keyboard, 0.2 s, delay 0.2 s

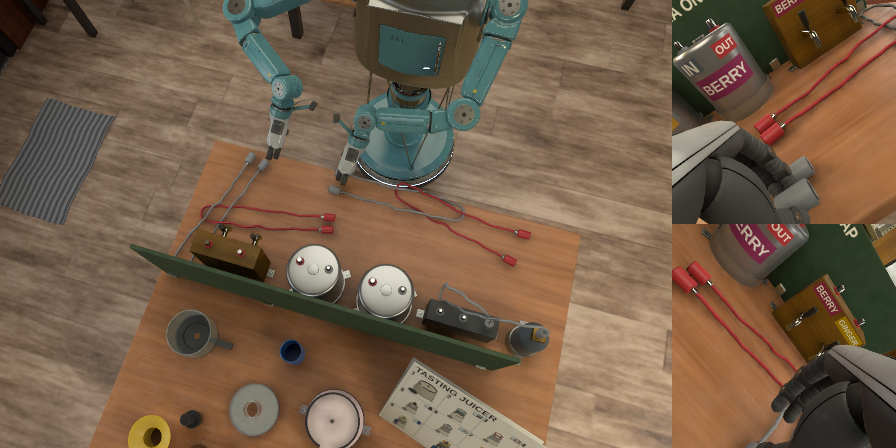R -257 1500 769, -20 98 6, -29 0 -96, 31, tips 15 24 124, 21 69 126, 4 70 126. L -54 1582 717, -18 98 3, 25 2 97, 17, tips 16 -31 124, 22 -64 125, 5 -64 125. Base. Camera 2409, -5 94 32, 100 5 0

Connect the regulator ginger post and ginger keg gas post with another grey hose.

R> d21 f5 s25 L> d20 r26 s11 k3 e5 l5 x15
